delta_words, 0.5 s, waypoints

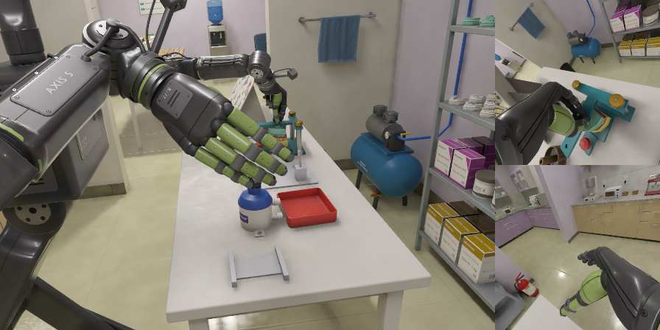R 7 168 444, 70 66 27, 36 0 -93, 96, tips 15 -12 123, 21 106 124, 4 106 125, -13 107 122, -28 104 102. L 84 377 1232, -1 100 1, -47 0 -88, 23, tips 21 -27 124, 18 -66 125, 1 -65 125, -9 -39 66, -21 -39 59. Base. Camera 497, -2 41 91, 100 6 0

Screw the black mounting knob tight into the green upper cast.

R right 0 tipaway 0t500500500i500500500r500500500 L right 0 close 14t489494498i507509499m509501498r500500500l500500500 B500500500
